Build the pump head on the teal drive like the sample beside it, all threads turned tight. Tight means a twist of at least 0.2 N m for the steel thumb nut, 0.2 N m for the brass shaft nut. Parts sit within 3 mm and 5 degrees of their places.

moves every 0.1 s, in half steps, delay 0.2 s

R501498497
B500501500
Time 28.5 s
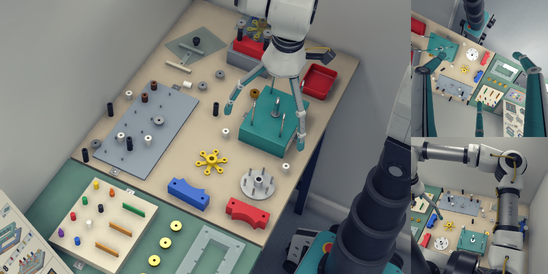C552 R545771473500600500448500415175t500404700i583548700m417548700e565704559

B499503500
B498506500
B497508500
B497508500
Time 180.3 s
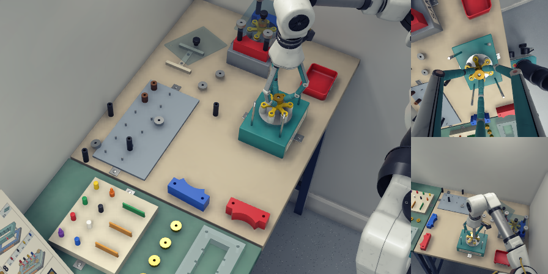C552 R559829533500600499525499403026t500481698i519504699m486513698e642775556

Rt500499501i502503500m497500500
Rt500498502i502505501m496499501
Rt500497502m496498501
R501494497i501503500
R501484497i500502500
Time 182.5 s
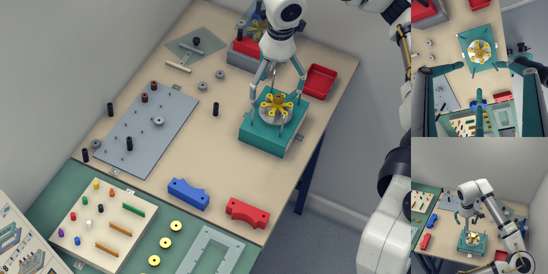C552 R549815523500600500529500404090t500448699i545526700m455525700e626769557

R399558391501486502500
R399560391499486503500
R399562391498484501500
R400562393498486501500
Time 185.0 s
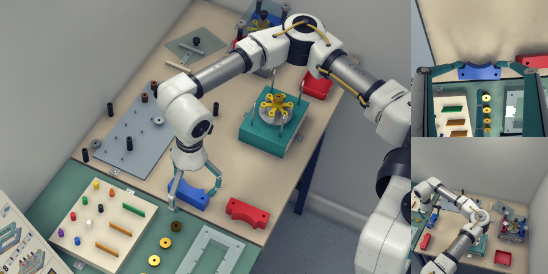C552 R502852475500600500548500412093t500447699i546527699m454527700e567780536

Rt500512500i490494500m510494500
Rt500512500i490494500m510494500
Rt500512500i490494500m510494500
Rt500498500i501500500m510494500
Ri501499500m511494500
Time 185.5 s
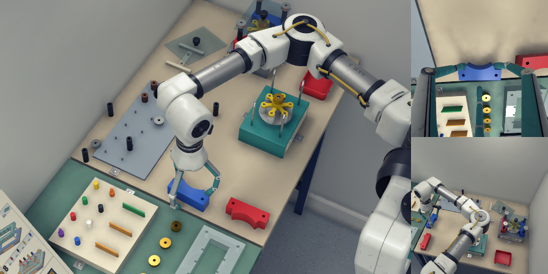C552 R502852475500600500548500412074t500457699i538522700m463521700e567780536

Rm511494500
Rm511494500
Rt500505500i494496499m503498499
Rt500513499i486491498m508495497
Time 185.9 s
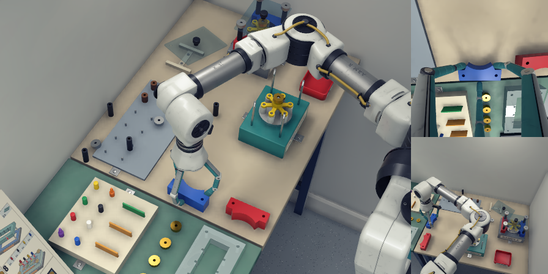C552 R502852475500600500548500412066t500455699i539523700m476514700e567780536

Rt500518497i479488496m513492494
Ri480487496m514492495
R501488497500498500500i482485496
R501468497500494500500
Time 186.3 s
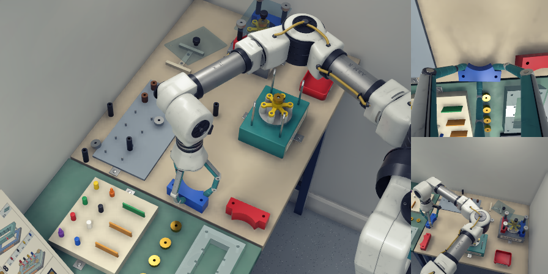C552 R502852475500600500548500412055t500460699i535523699m482511698e567780536

R501436497500482500500
R501404497500464500500
R502374499500442500500
R504352500500422500500
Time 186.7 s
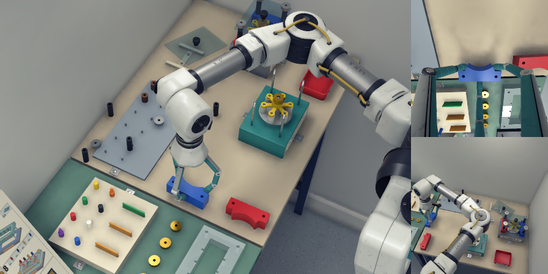C552 R502847475500600500553500415055t500460699i535522699m482511698e567779536

R514350513500406500500
R530360531500398500500i482484495m513493495e535428515
R551388552502392499500e560434532
R567416571502392499500e582452547
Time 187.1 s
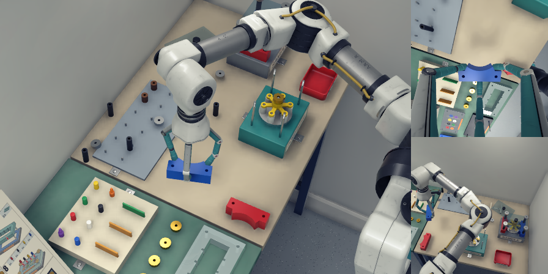C552 R503824477500600500584500445055t500460699i535522699m482511698e568769535

R577446581500390500500e597466555
R580468586500392500500e603484556
R581482588500392500500e604504555
R580488586500390500500e604514551
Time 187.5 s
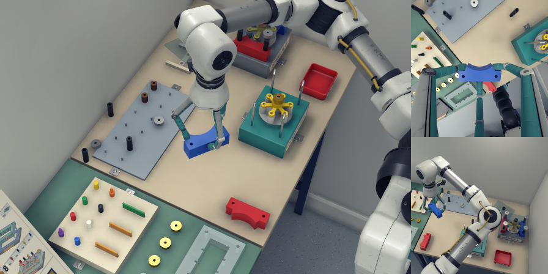C552 R513811488500600500600500503055t500459699i535522699m483511698e579759541

R580492586502390499500e610504545
R580492586502390499500i483484496e610504541
R583492587502392499500e612512536
R584492589502392499500e610522532
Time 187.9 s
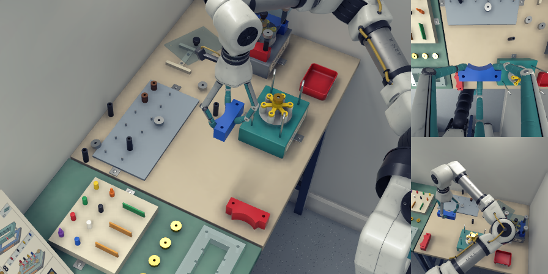C552 R526810503499600500580501560055t500459699i535522699m483511698e596760550

R586494593501390497500
R588492596499390498500m511494496
R594490600500390500500
R600490607500392500500
